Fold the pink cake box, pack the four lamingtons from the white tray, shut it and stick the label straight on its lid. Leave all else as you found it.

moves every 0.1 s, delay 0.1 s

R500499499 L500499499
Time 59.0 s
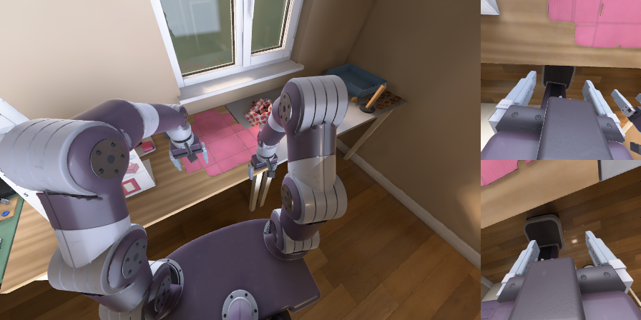C554 R519658341500600499594500533094e525541305 L449631338500600501594500533094e444540277

B502497501
B506489504
B512479508
B518469512
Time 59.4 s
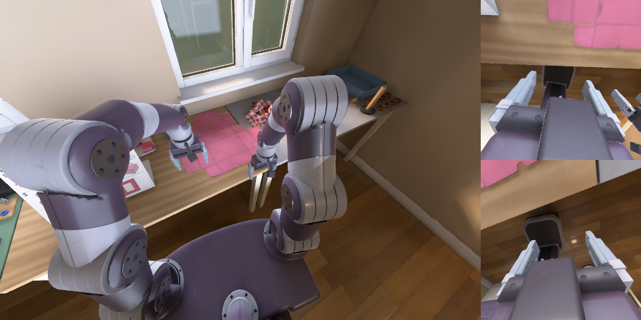C554 R519658341500600499594500533094e525542305 L449631338500600501594499533094e444540278

B524460515
B528453518
B530449519
B532446520
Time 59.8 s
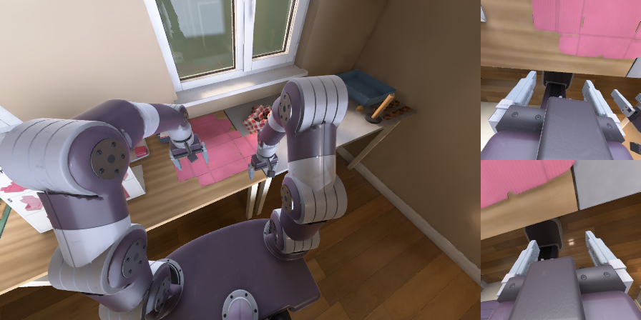C554 R519658341500600499594500533094e523541303 L449631338500600501594500533094e442540276

B533445521
B533445521
B530450519
B527454517
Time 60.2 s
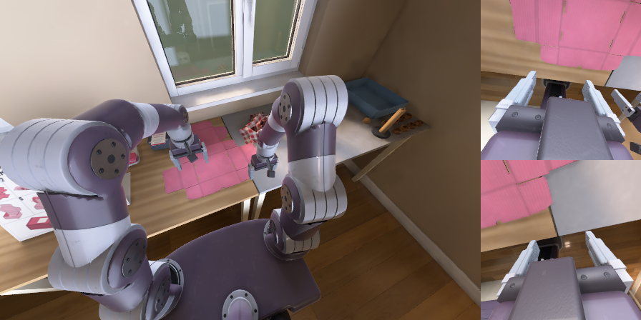C554 R518658341500600499594500533094e523541302 L449631338500600501594500533094e441540275

B521463514
B516471511
B511482507
B505492503
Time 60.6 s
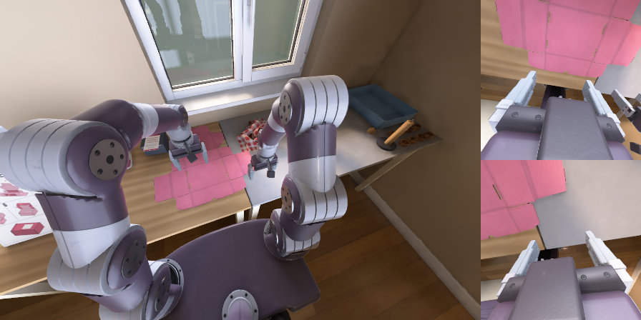C554 R518658340500600499594501533094e523541303 L448631337500600501594500533094e442540276

hold
hold
hold
hold
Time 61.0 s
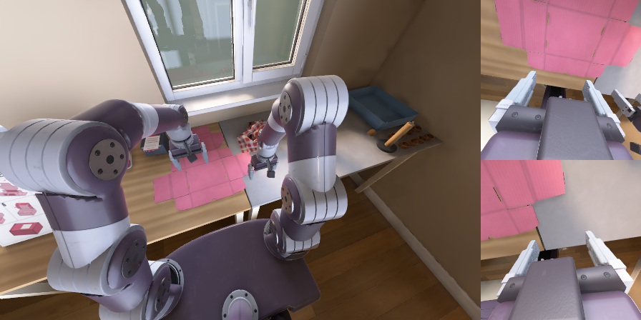C554 R519658341500600499594500533094e525541305 L449631338500600501594500533094e444540278

hold
hold
hold
R488500520503500501481 L480511509502500501481
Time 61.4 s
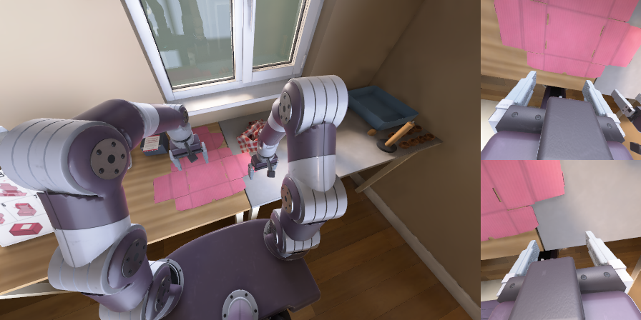C554 R519658341500600499594500533094e525541305 L449631338500600501594500533094e444540277

R476502542505500502462 L460523519504500501462
R470503551505500502500 L451528524505500501500
R470502551506500502482 L450527524506500502482
R471501549506500502500 L452526523506500503500
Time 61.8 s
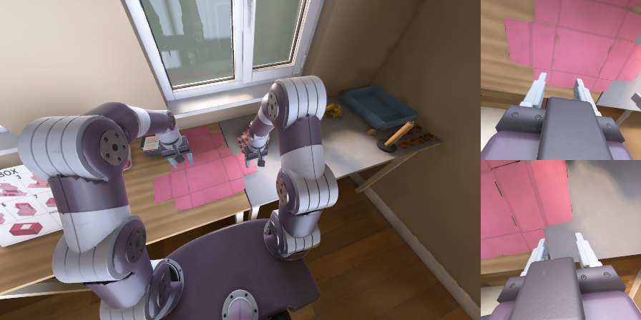C554 R509660358498600505594500533041e521546312 L433641346499600506594499533041e439544284

R471501549507500502481 L453526522506500503481
R471501550507500502500 L452527523506500503500
R471501550507500502481 L451527523507500503481
R471501550507500503500 L451527523507500503500
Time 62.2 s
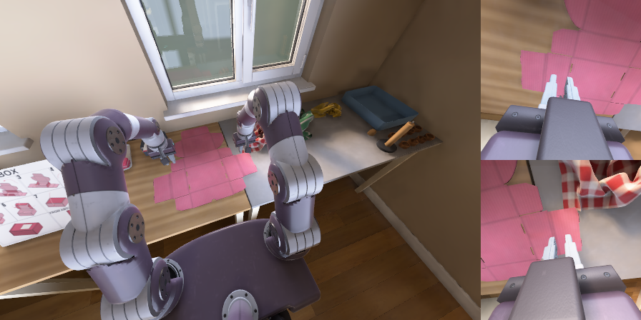C554 R496660380496599513594500533004e515554323 L412652357496599513595500533004e429553294

R473501546506500503500 L455524521506500502500
R484500528 L472514513
R495499509 L490504504
hold
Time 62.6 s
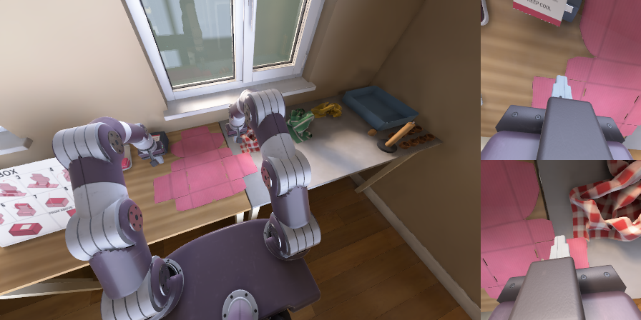C554 R488661395493598518594500533000e511563331 L397661363494598519595499533000e420563300

hold
R500500500501500500500 L501499499501500501500
L500500500
R499509499 L500509500
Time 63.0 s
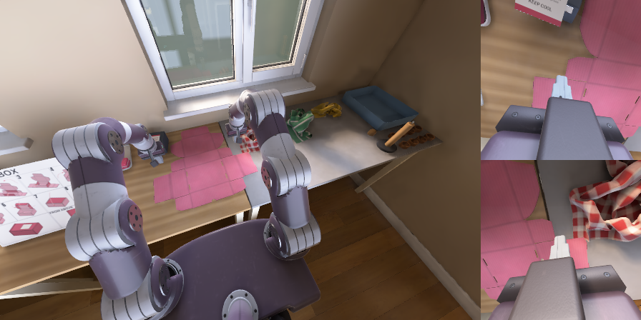C554 R487661395493598520594500533000e510563331 L397661364493598520595500533000e420563300

R498526497 L501525499
R498539495 L502537499500499500500
R497543495 L501540499
R498535496 L501533499
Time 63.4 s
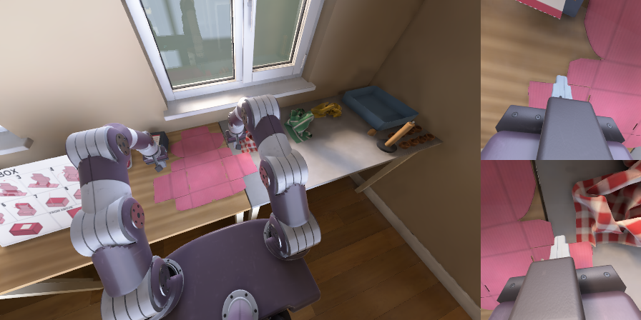C554 R487674394493598519594500533000e509568334 L397673364493598520594500533000e419568303

R499520498 L501519499
R500510498 L501510499
R500507498 L500507498
R500505499 L500505499
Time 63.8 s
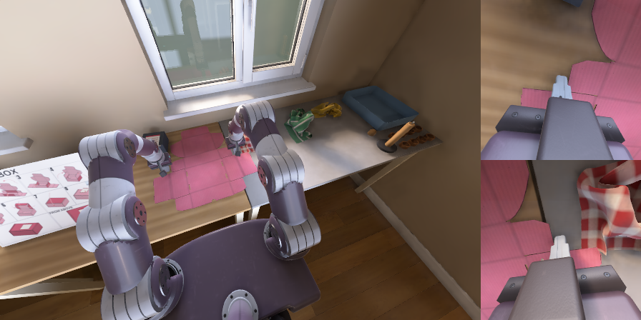C554 R486683393493598520594500533000e507575337 L398681364493598520594500533000e418575307

R500502500
hold
hold
R498501499 L503500500
R495501498 L506500501
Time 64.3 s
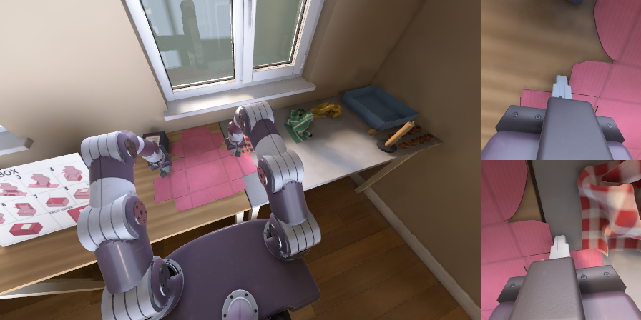C554 R486683394493598520594500533000e507576338 L398682364493598520594500533000e418576307

R493501497 L507501502
R493501497 L506501501
R495501498 L504501501
hold
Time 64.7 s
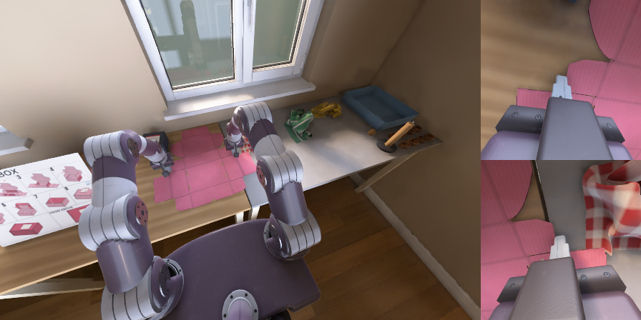C554 R484683393494598520594499533000e506576338 L399682365492598520594501533000e419576308

hold
R499501493 L505501494
R501501487 L507501488
R503501481 L508501483
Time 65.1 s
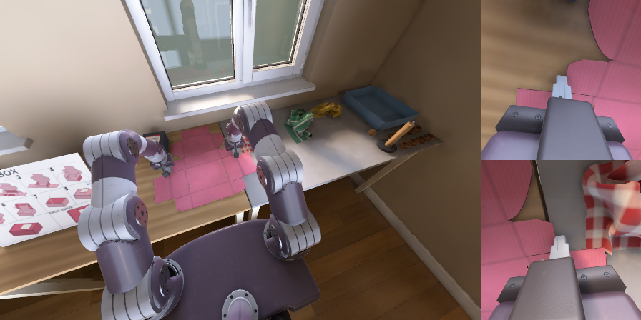C554 R485683392494598521594499533000e506575337 L400682363492598520594501533000e419575307

R504501479 L509501481
R504501479 L509501481
R503500482 L509501484
R501493487 L507501490
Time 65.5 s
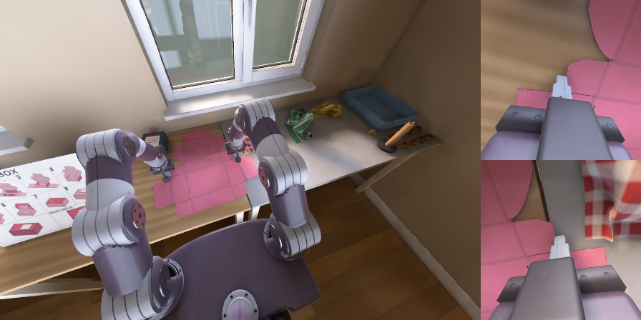C554 R487683385494597521594499533000e506572334 L402682357492598520594501533000e420571305

R497484493
R494479496
R491480496
R489482495498499504500
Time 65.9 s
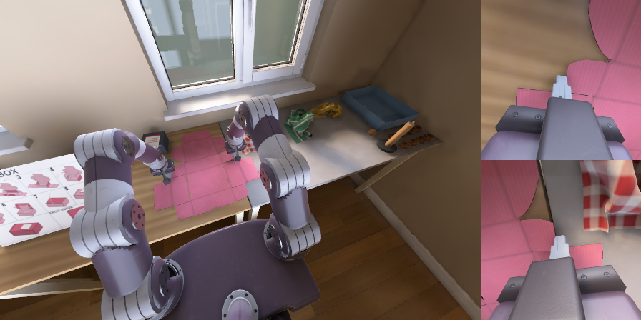C554 R486677383494598520594499533000e507567331 L403682356492598520594501533000e420570304

R489485495497500507500
R492491495496500510500
R493495496495500512500
R490497495495500513500
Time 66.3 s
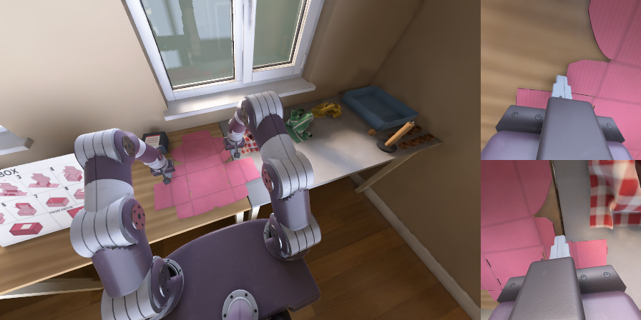C554 R483671382484597516594510533000e509563329 L403682356492598520594501533000e420570305

R485497493496500512500
R478495492498500509500
R473496490498500506500
R471501489498500506500
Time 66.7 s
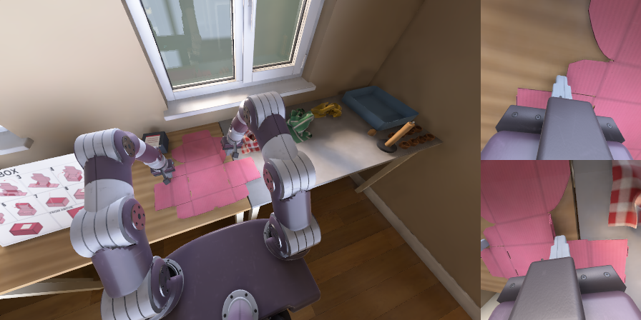C554 R475670379470595512591525532000e510563329 L403682356492598520594501533000e420570305

R471507489498500506500
R474513491499500505500
R477518491499499504500
R482522493499500503500
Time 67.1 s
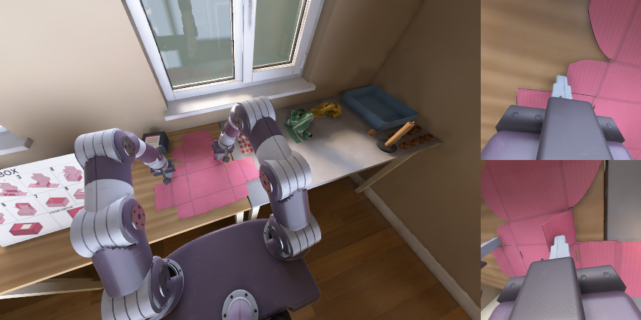C554 R463674375464593509589532532000e505567329 L403682356493598520594500533000e421570305

R488524495
R494515498 L504501500
L507499501
L507492501
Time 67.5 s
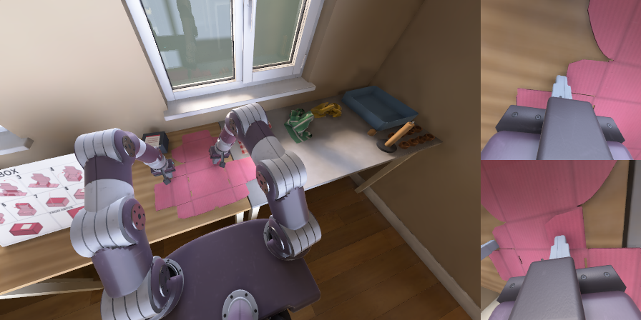C554 R459681374462592509589533531000e501573331 L403682356492598520594500533000e421570305

L507484502
R499503498 L508480503
L510480503
L512482504502500496500
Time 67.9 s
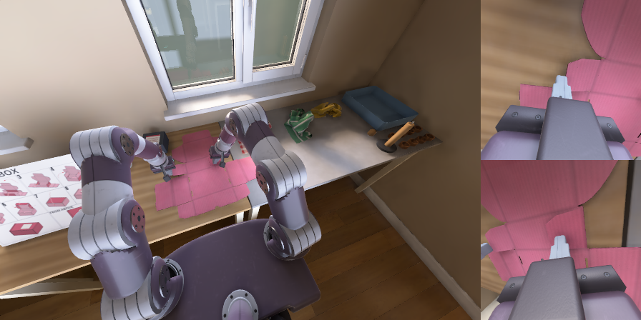C554 R459681374462592509589533531000e501573331 L405676356492598520594501533000e422567303

L513485504503500493500
L512490504503500490500
L512495503504500487500
L514497504505500486500
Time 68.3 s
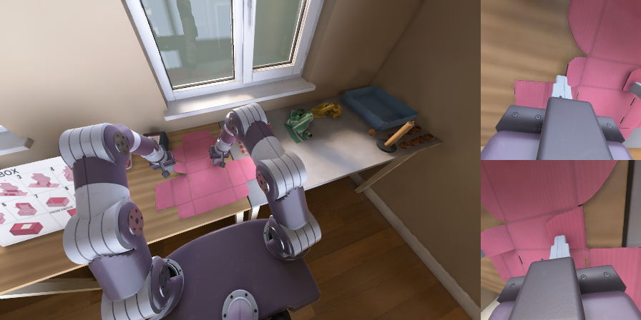C554 R459681374462592509589533531000e501573331 L409670358502597523594490533000e423563301

L517497506505500488500
L522495508504500491500
L527496510502500494500
L530501510502500495500
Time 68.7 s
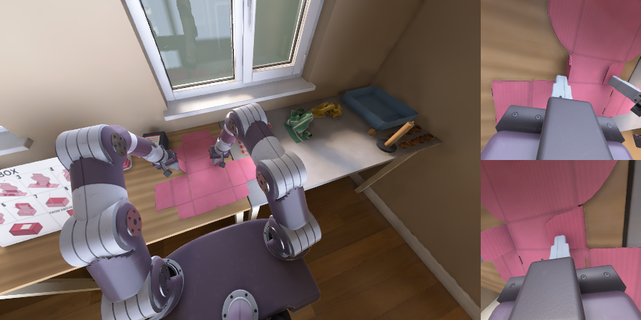C554 R459681374462592509589534531000e501573331 L417669361517594528591474532000e421563300

L530506510502500495500
L526512509502500495500
L523518508502500496500
L518523505501500497500
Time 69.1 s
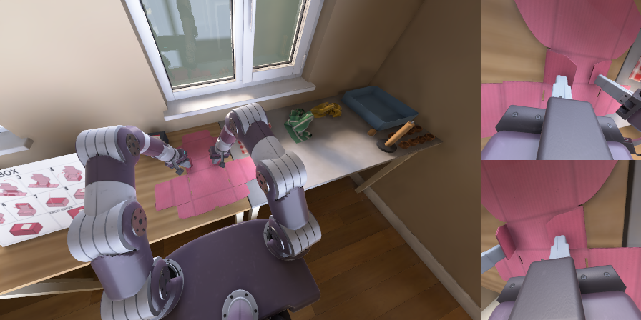C554 R459681374462592509589534531000e500573331 L429673365523592531589468532000e426566303

L513523504
L506515501
R501500499 L499502499
R513485503501499497500 L486484494499501503500
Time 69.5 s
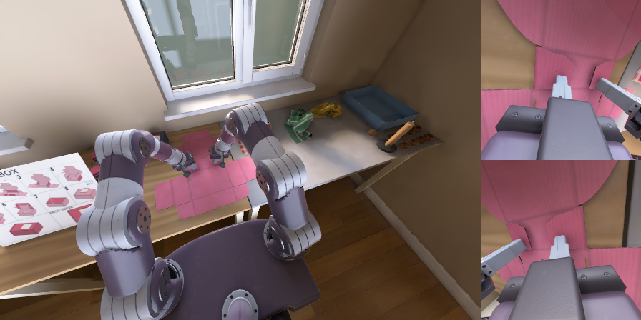C554 R459681374462592509589534531000e501573331 L434680367524592531589466532000e428572307

R529468508502500493500 L470468487497500507500
R544467507502500490500 L461467478495500510500
R553477501501500487500 L458477468493501511500
R553487486497499486500 L468487456489501509500
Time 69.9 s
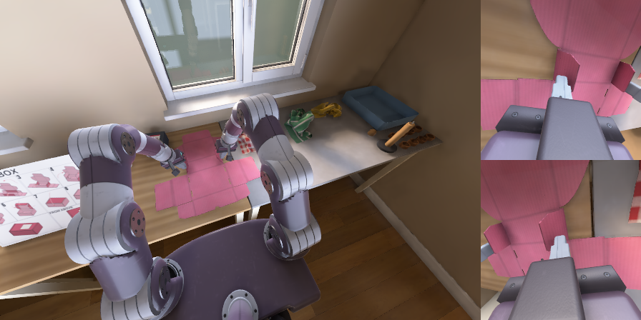C554 R473670376472595511592523533000e506564328 L421669360515595526592477532000e426564301

R548493470493498487500 L481493446486501506500
R544495460492499487500 L490495440486501505500
R541496454492499488500 L497496438487501504500
R537497450495499491500 L503497437490501504500
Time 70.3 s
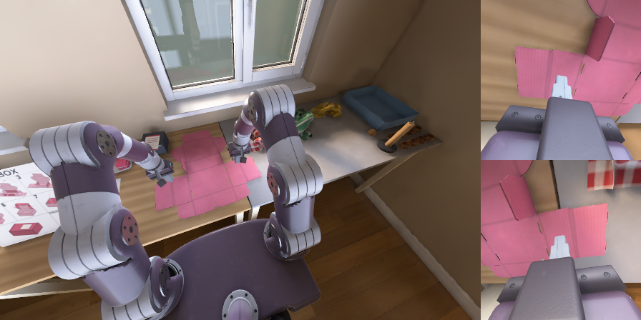C554 R492667363489599502594510533000e512556323 L414666337507599509594490533000e424555293

R532498447498500493500 L508498438494501504500
R530499446500500494500 L511498439496500504500
R527499450501500495500 L510499444497500504500
R517499468e504493485 L507499464498500503500e505490489
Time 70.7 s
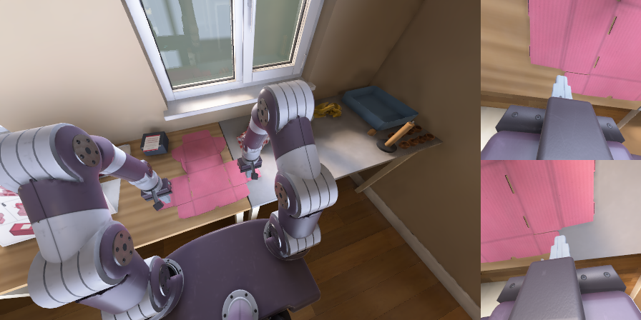C554 R505667341498600500594502534000e516548313 L418666312502600502594498533000e426547282

R506499488e500496498 Le501495498
L500500498
hold
hold
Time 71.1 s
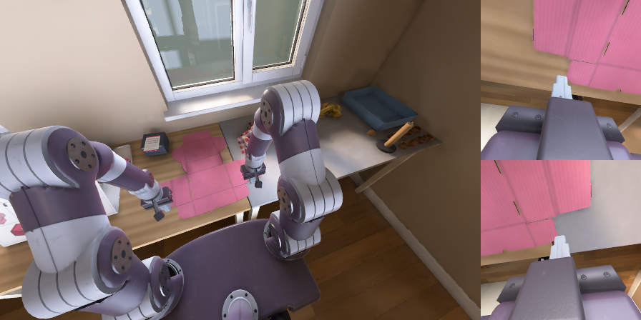C554 R508668336500600500594500533000e518546309 L419667306500600501594500533000e428546279

R501499498
hold
hold
hold
